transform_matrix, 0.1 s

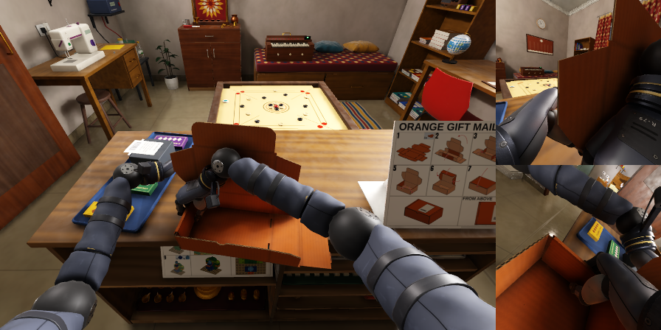R 543 158 16, -1 0 -100, 4 100 0, 4, tips 20 40 122, 21 60 125, 4 59 125, -13 57 121, -28 56 109. L 658 124 79, -3 -81 -58, -84 34 -42, 96, tips 15 11 123, 21 -106 124, 4 -106 125, -13 -106 122, -28 -103 103. Base. Head 0 40. Camera 135 0 556, 77 0 -64, 0 -100 0
right matrix: -0.999 0.044 -0.006 0.543 0.044 0.999 0.003 0.158 0.006 0.003 -1.000 0.016; gripper: 0.004; thumb: 0.020 0.040 0.122; index: 0.021 0.060 0.125; middle: 0.004 0.059 0.125; ring: -0.013 0.057 0.121; little: -0.028 0.056 0.109
left matrix: -0.539 -0.842 -0.034 0.658 -0.477 0.338 -0.811 0.124 0.695 -0.421 -0.583 0.079; gripper: 0.096; thumb: 0.015 0.011 0.123; index: 0.021 -0.106 0.124; middle: 0.004 -0.106 0.125; ring: -0.013 -0.106 0.122; little: -0.028 -0.103 0.103
base: 0.000 0.000 0.000
head: 0.001 0.698

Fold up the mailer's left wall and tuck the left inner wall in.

right matrix: -0.999 0.054 -0.004 0.548 0.054 0.999 -0.003 0.155 0.004 -0.003 -1.000 0.012; gripper: 0.000; thumb: 0.020 0.065 0.111; index: 0.020 0.041 0.117; middle: 0.005 0.048 0.120; ring: -0.012 0.052 0.119
left matrix: -0.527 -0.848 -0.047 0.657 -0.478 0.342 -0.809 0.126 0.702 -0.404 -0.586 0.078; thumb: 0.024 0.031 0.114; ring: -0.013 -0.105 0.122; little: -0.028 -0.104 0.103
